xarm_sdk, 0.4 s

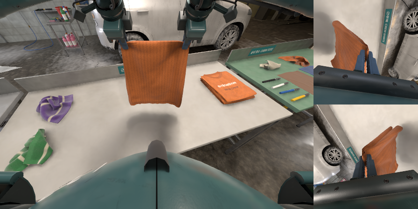R 552 -107 1239, 54 0 -84, -84 0 -54, 7. L 556 121 1238, 53 0 -85, 85 0 53, 7. Base. Head 0 48. Camera 108 0 1392, 67 0 -74, 0 -100 0
right.set_servo_cartesian([551.8, -106.8, 1239.4, -147.3, 0.0, -89.9])
right.set_gripper_position(56)
left.set_servo_cartesian([555.6, 120.5, 1238.0, 148.0, -0.1, 90.0])
left.set_gripper_position(57)
base.move(0.0, 0.0, 0.0)
head.move(0.0, 47.9)

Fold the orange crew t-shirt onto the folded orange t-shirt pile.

right.set_servo_cartesian([551.8, -107.2, 1239.5, -147.2, 0.0, -89.8])
right.set_gripper_position(35)
left.set_servo_cartesian([555.6, 120.2, 1238.2, 147.9, 0.0, 90.1])
left.set_gripper_position(37)
base.move(10.3, -48.0, 1.0)
head.move(-0.2, 47.9)
